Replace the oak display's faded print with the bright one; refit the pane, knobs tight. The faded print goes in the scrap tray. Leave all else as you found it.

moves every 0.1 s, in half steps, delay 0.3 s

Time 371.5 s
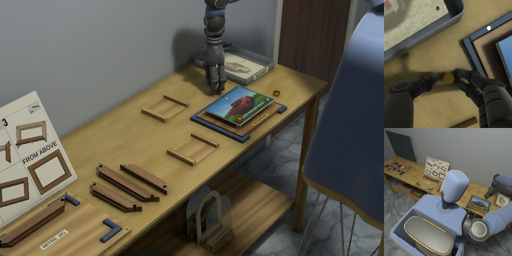C535 R523814771500600500533500405042t500467677i515532678m485532678e620678783

Rt500504500i500496500m500495500
Rt500505500i500495500m500494500
Rt500505500i500495500
Rt500505500i500495500m500494500
Rt500505500i500495500m500494500
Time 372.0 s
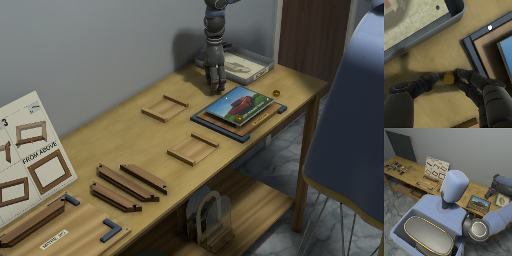C535 R523815771500600500533500406038t500469677i515530678m485530678e620678783

Rt500505500i500495500m500494500
Rt500505500i500495500m500494500
Rt500505500i500495500m500494500
Rt500505500i500495500m500494500
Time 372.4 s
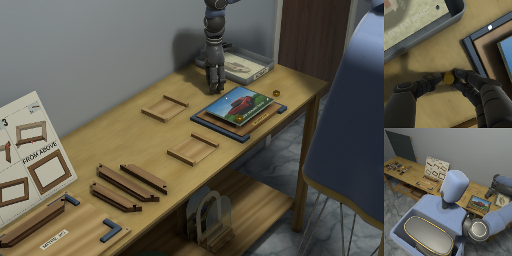C535 R523815771500600500533500406027t500475677i515525678m485524678e620678783

Rt500500499i500495500m500499500
Rt500500499i500495500
Rt500507498i500497499m500494498
Rt500513496i500495497m500490496
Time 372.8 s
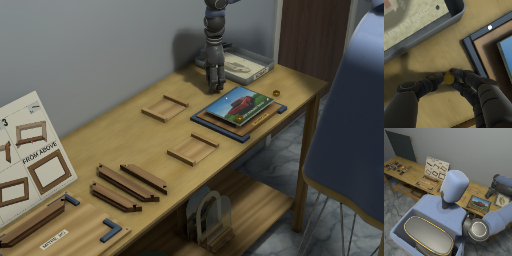C535 R523814771499600500533500406017t500480677i515519678m485519679e620678783

Rt500513496i500495497
R502492498i500494497
R502472498500498498500m500490497
R499444496500492498500i500493498
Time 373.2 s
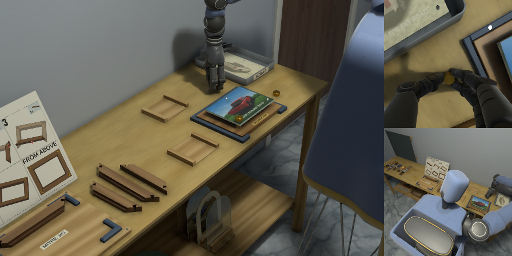C535 R523815771500600500533500406014t500481676i515517678m485518678e620678783

R499418494502472500500t500512495m500489496e509448492
R504406489500448500500i500492497m500488495e514434489
R510422478500422500500t500514494i500491496m500487495e510440488
R514452467500404498500e506452489
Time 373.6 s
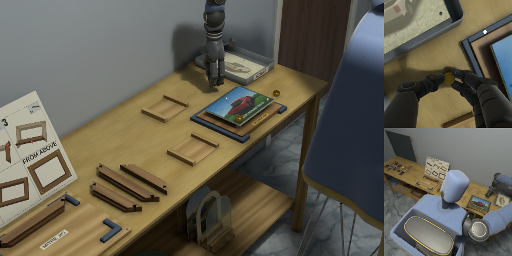C535 R523809771500600500535500406014t500481676i515517677m485518678e621675783

R519480460502398498500i500491497e500464490
R519490456500398498500m500487495e498470490
R521496456500396498500e496474491
R520496454500396500500e498474490
